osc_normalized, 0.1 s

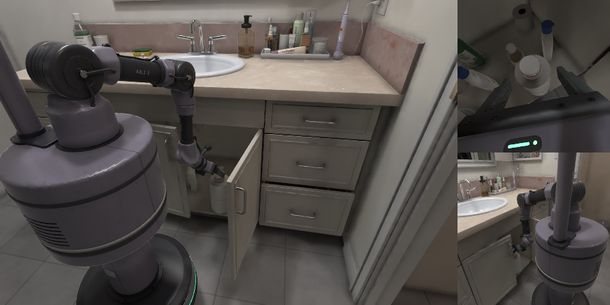R 519 -100 292, 64 -11 -76, -17 -98 0, 92. Camera -365 -531 1043, 78 31 -55, 35 -94 -3

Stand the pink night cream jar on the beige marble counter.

[0.071, -0.002, -0.092, 0.000, 0.000, 0.000, -0.67]
